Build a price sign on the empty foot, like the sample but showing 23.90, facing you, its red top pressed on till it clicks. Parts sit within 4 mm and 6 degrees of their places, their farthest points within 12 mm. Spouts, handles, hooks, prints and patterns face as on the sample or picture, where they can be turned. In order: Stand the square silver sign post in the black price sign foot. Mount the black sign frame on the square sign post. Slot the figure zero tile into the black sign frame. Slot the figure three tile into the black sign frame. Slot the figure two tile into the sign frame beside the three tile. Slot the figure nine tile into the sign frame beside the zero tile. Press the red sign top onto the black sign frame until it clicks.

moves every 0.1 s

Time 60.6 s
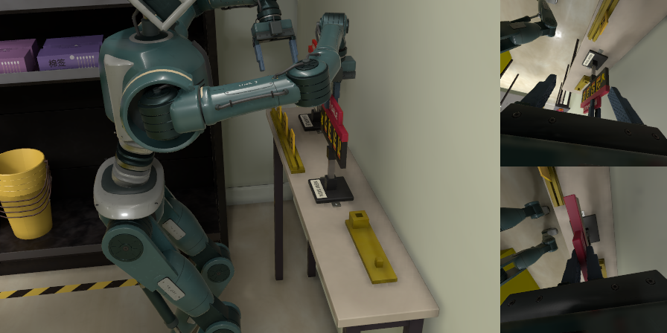C530 R548663612500600499599500513011e528617540 L516651651516585450595499530090e448620722

R500500500500500501510
hold
R500500500501500500500
hold
R500499498
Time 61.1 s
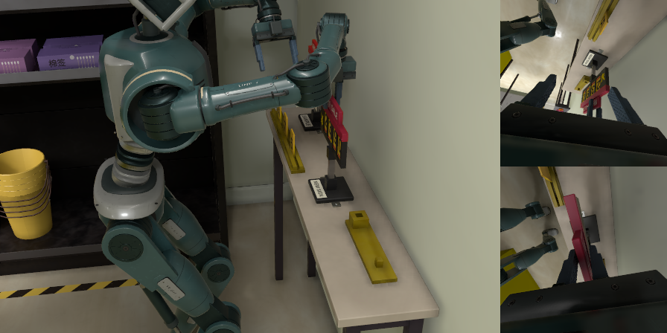C530 R548663612500600500599501513021e528617540 L516651651516585450595500530090e448620722

R501500491
R502500483
R502500480
R502500483
R501500490
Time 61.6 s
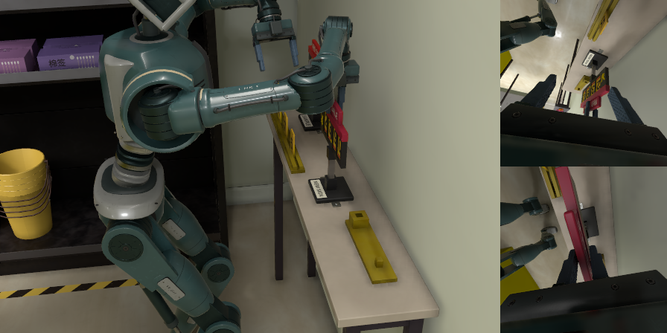C530 R549663604500600500599500513021e529618533 L516651651516585450595499530090e448620722

hold
hold
R500500500499500500479
hold
R500500500500500500500
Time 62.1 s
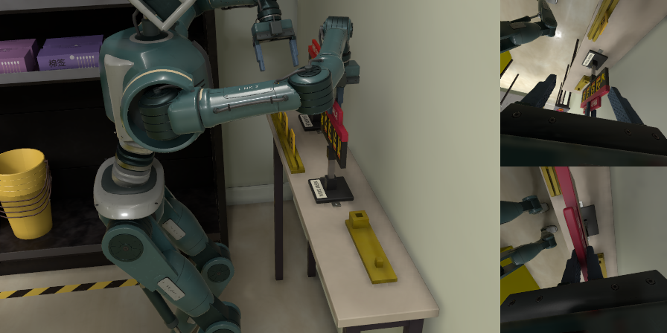C530 R549663603500600499599501513011e529618532 L516651651516585450595500530090e448620722

hold
hold
hold
hold
hold
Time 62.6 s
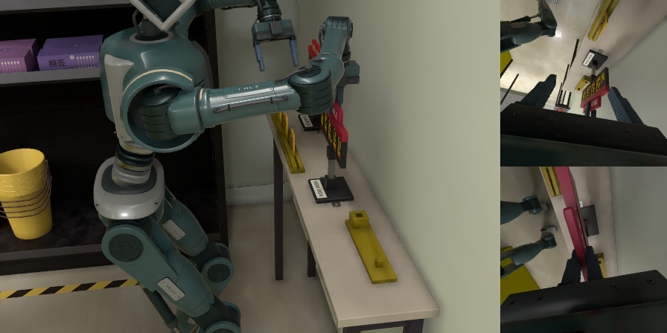C530 R549663603500600499599501513011e529618532 L516651651516585450595500530090e448620722

hold
hold
hold
hold
hold
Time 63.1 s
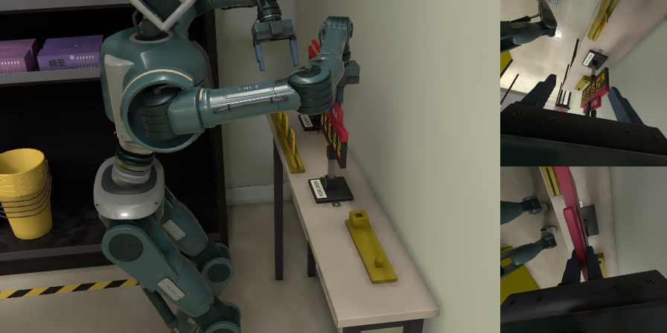C530 R549663603500600499599501513011e529618532 L516651651516585450595500530090e448620722

hold
hold
R500501500
R500508500
R500516500
R500523500
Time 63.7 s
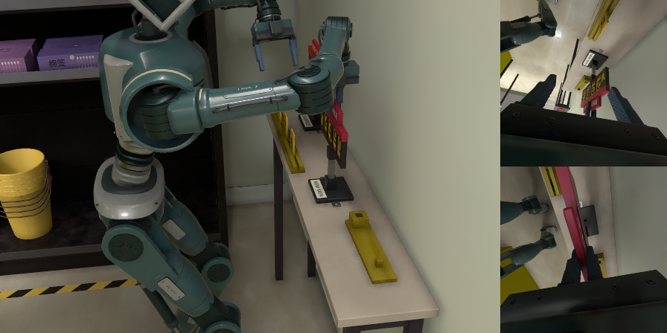C530 R549663603500600500599500513011e529618532 L516650650516585450595499530090e448620722

R501529500e501510497
R501530500
R503502500500500501500
hold
hold
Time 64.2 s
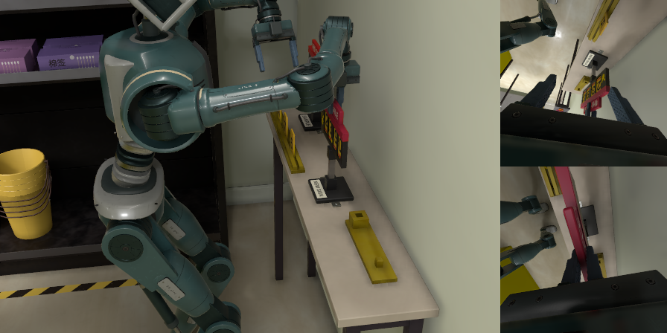C530 R550663604499600499599501513011e529617532 L516651651516585450595500530090e448620722

hold
R500502501500500499500
hold
hold
hold
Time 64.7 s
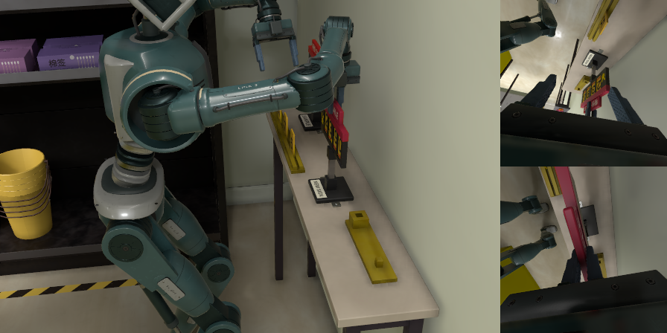C530 R550663604500600499599501513011e529617532 L516650651516585450595499530090e448620722

R500499500
R499496500
R498496500
R499496500
hold
